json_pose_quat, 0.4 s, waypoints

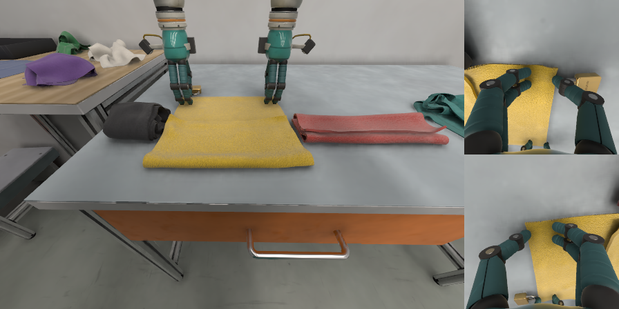R 628 -108 174, -3 1 -100, -100 0 3, 33, tips 0 -26 145, 12 24 146, -12 24 146. L 624 127 174, -3 -1 -100, 100 1 -3, 33, tips 0 26 145, 12 -24 147, -12 -24 147. Base. Head 0 43. Camera 188 0 351, 73 0 -68, 0 -100 0
{"right": {"position": [0.628, -0.108, 0.174], "rotation": [0.006, 0.708, -0.706, -0.014], "gripper": 0.033, "thumb": [0.000, -0.026, 0.145], "index": [0.012, 0.024, 0.146], "middle": [-0.012, 0.024, 0.146]}, "left": {"position": [0.624, 0.127, 0.174], "rotation": [0.007, -0.702, -0.712, 0.015], "gripper": 0.033, "thumb": [0.000, 0.026, 0.145], "index": [0.012, -0.024, 0.147], "middle": [-0.012, -0.024, 0.147]}, "base": [0.000, 0.000, 0.000], "head": [-0.001, 0.749]}

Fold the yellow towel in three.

{"right": {"position": [0.628, -0.108, 0.169], "rotation": [0.007, 0.708, -0.706, -0.014], "gripper": 0.018, "thumb": [0.000, -0.016, 0.143], "index": [0.012, 0.017, 0.145], "middle": [-0.012, 0.018, 0.145]}, "left": {"position": [0.624, 0.127, 0.170], "index": [0.012, -0.025, 0.147]}, "head": [-0.001, 0.747]}
